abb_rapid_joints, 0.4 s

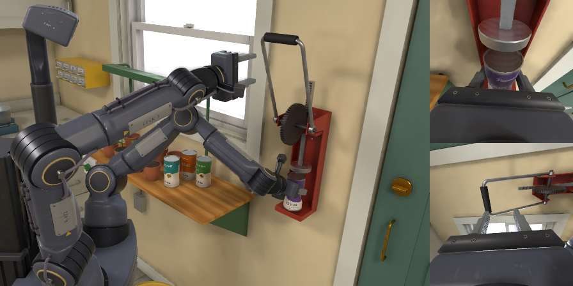R joints 13 7 56 83 4 12 66, 493 25 581, 70 70 9, 6 7 -100, 54. L joints -10 52 7 75 78 -66 112, 705 236 133, 64 64 -42, 71 -71 0, 63. Torso joints 516. Camera 376 -940 745, 3 93 -36, 100 -2 4
T_ROB_R: MoveAbsJ [12.8,7.5,55.7,83.4,4.1,11.6,65.6], vmax, fine, tool0;
T_ROB_R: g_MoveTo 53.6;
T_ROB_L: MoveAbsJ [-9.7,52.0,7.0,75.2,77.8,-65.9,111.6], vmax, fine, tool0;
T_ROB_L: g_MoveTo 62.9;
Set_torso [515.9];

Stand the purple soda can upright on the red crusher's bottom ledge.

T_ROB_L: MoveAbsJ [-7.6,54.0,6.4,71.6,76.9,-63.2,110.2], vmax, fine, tool0;
T_ROB_L: g_MoveTo 58.2;
